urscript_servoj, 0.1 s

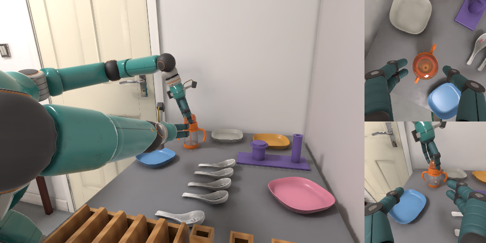R joints 106 66 -90 110 60 5 115, 557 35 145, 32 91 -26, 94 -33 1, 88, tips 0 -53 146, 12 51 146, -12 52 147. L joints 111 63 -70 86 82 -80 134, 659 204 133, 32 -2 -95, -8 -100 0, 71, tips 0 45 146, 12 -44 147, -12 -43 147. Torso joints 363. Base. Camera 486 -637 368, 16 95 -28, 98 -19 -5
servoj([1.8576, 1.1456, -1.5737, 1.9114, 1.0473, 0.0909, 2.0003]) # right
rq_move(78) # right
set_thumb([0.000, -0.053, 0.146]) # right
set_index([0.012, 0.051, 0.146]) # right
set_middle([-0.012, 0.052, 0.147]) # right
servoj([1.9344, 1.1044, -1.2168, 1.4947, 1.4246, -1.4034, 2.3383]) # left
rq_move(111) # left
set_thumb([0.000, 0.045, 0.146]) # left
set_index([0.012, -0.044, 0.147]) # left
set_middle([-0.012, -0.043, 0.147]) # left
set_torso([0.363])
set_base([0.000, 0.000, 0.0000])

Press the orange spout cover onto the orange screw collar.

servoj([1.8567, 1.1460, -1.5728, 1.9121, 1.0473, 0.0905, 1.9999]) # right
rq_move(77) # right
set_index([0.012, 0.052, 0.146]) # right
set_middle([-0.012, 0.051, 0.147]) # right
servoj([1.9798, 1.1124, -1.1903, 1.4849, 1.4535, -1.4637, 2.3241]) # left
rq_move(110) # left
